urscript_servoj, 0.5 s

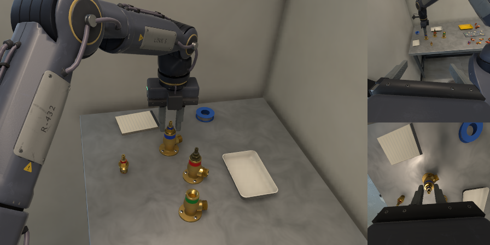R joints 8 50 -44 61 17 66 138, 531 -498 77, 0 0 -100, 1 -100 0, 27. L joints -9 11 -2 107 46 57 69, 427 34 307, 12 -84 -52, -99 -4 -16, 110. Torso joints 538. Camera -165 -389 644, 77 -16 -62, -14 -99 7
servoj([0.1408, 0.8735, -0.7599, 1.0712, 0.3039, 1.1498, 2.4042]) # right
rq_move(193) # right
servoj([-0.1561, 0.1971, -0.0332, 1.8749, 0.7972, 0.9922, 1.1962]) # left
rq_move(0) # left
set_torso([0.538])

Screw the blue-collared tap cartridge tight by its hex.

servoj([0.1747, 0.8497, -0.6756, 1.0762, 0.2229, 1.1372, 2.0403]) # right
